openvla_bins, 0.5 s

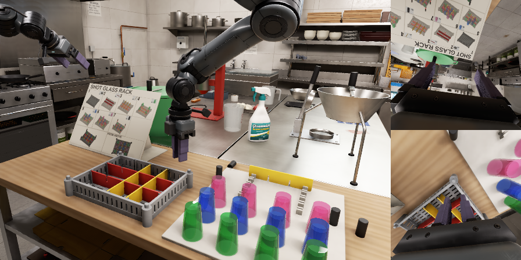R -49 80 838, -2 95 30, 58 26 -77, 24. L -477 -263 1066, 28 40 87, -92 -14 36, 94. Base. Camera 1307, 3 -95 -31

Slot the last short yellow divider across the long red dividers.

221 127 136 128 199 150 65 128 128 128 128 128 128 255 128 128 128
